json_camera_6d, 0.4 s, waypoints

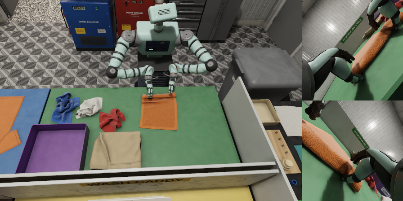R -11 -39 1405, -7 95 31, 9 32 -94, 51, tips 12 8 104, 18 71 106, 3 71 106. L 151 -63 1433, -7 95 32, 11 -31 94, 51, tips 12 -8 104, 18 -71 105, 3 -71 105. Base. Camera 1953, 5 -58 -81
{"right": {"position": [-0.011, -0.039, 1.405], "rotation": [0.993, 0.036, 0.109, 0.092, 0.318, -0.943], "gripper": 0.051, "thumb": [0.012, 0.008, 0.104], "index": [0.018, 0.071, 0.106], "middle": [0.003, 0.071, 0.106]}, "left": {"position": [0.151, -0.063, 1.433], "rotation": [-0.991, -0.103, 0.086, 0.114, -0.308, 0.944], "gripper": 0.051, "thumb": [0.012, -0.008, 0.104], "index": [0.018, -0.071, 0.105], "middle": [0.003, -0.071, 0.105]}, "base": [0.000, 0.000, 0.000]}

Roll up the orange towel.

{"right": {"position": [-0.011, -0.035, 1.409], "rotation": [0.994, 0.030, 0.103, 0.087, 0.339, -0.937], "gripper": 0.039, "thumb": [0.013, 0.015, 0.104], "index": [0.018, 0.067, 0.106], "middle": [0.004, 0.067, 0.106]}, "left": {"position": [0.151, -0.059, 1.437], "rotation": [-0.991, -0.101, 0.091, 0.119, -0.328, 0.937], "gripper": 0.039, "thumb": [0.013, -0.015, 0.104], "index": [0.018, -0.066, 0.105], "middle": [0.004, -0.067, 0.105]}, "base": [0.000, 0.000, 0.000]}
